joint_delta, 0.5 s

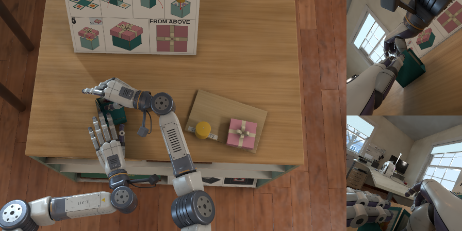R joints 75 -1 -48 26 127 -57 -72, 739 99 789, 7 74 -67, 32 62 72, 56, tips 15 -2 125, 15 95 126, 6 44 74, -10 40 66, -21 39 60. L joints 62 17 -80 102 -15 -103 83, 627 52 717, 61 25 -75, -71 -23 -66, 29, tips 56 -104 74, 27 -143 97, 5 -153 102, -17 -145 97, -40 -122 86. Torso joints 415. Base. Camera 330 -146 2023, 28 0 -96, 2 -100 1

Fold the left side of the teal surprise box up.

R500490504482501496487501t500500500i500500500m500500500r500500499l500500500 L497500502493513505495485t500500500i500510510m500500500l499498497 B500500500
